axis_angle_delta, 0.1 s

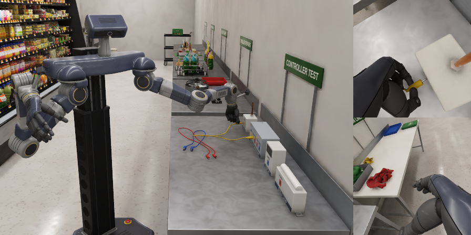R 382 -446 317, 58 52 -63, 59 -80 -11, 96, tips 15 -12 123, 21 106 124, 4 106 125, -13 107 122, -28 104 102. L 335 735 36, 45 -13 -88, 63 -66 42, 0, tips 20 -36 106, 19 -56 108, 6 -45 63, -10 -44 56, -22 -42 51. Base. Camera 1449 -968 706, -66 69 -30, 72 70 1

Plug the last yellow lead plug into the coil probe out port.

right position: 0.1 0.1 0.0; rotation: -0.63 -0.77 0.09 0.1
left position: -0.4 -0.5 -0.2; rotation: -0.92 0.36 -0.12 0.4; thumb: 0.4 -2.4 -1.7; index: 0.6 2.2 -1.7; middle: 0.0 0.0 -0.1; ring: 0.0 0.0 0.0; little: 0.0 0.0 0.0
base: 0.0 0.0 0.0
